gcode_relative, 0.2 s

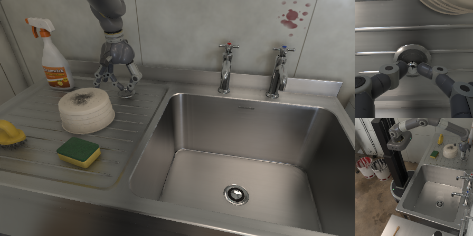R 779 54 327, 7 0 -100, 8 100 0, 13, tips 0 -21 174, 30 102 173, 0 15 176, -30 102 173. Camera 66 -318 734, 79 19 -58, 22 -97 -1

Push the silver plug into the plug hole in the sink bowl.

G91 G1 X0.1 Y0.1 Z29.9 A0.0 B0.0 C0.0 S0.0
M100 (index) 0.0 -2.0 1.1
M100 (ring) 0.0 -2.0 1.1
